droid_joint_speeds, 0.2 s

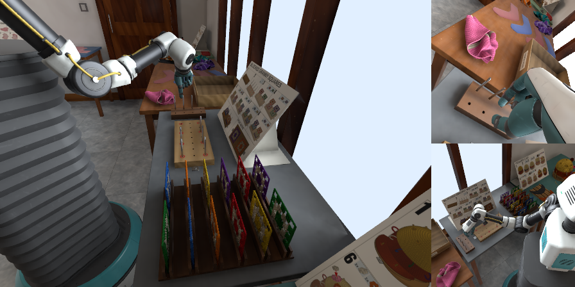R joints 23 11 85 40 -79 -45, 539 -214 127, 5 5 -100, 69 72 7, 6, tips 15 32 125, 16 62 125, 6 43 74, -10 40 66, -21 39 60. Torso joints 444. Base. Camera -79 -847 445, 68 48 -56, 59 -81 3

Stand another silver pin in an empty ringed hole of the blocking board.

[0.40, -0.49, -0.50, -0.30, -0.14, -0.42, 0.94, 0.000, 0.000, 0.000, 0.000, 0.000, 0.000, 0.000, 0.000, 0.000, 0.000, 0.000, 0.000, 0.000, 0.000, 0.000, 0.000, 0.000, 0.000, 0.00]
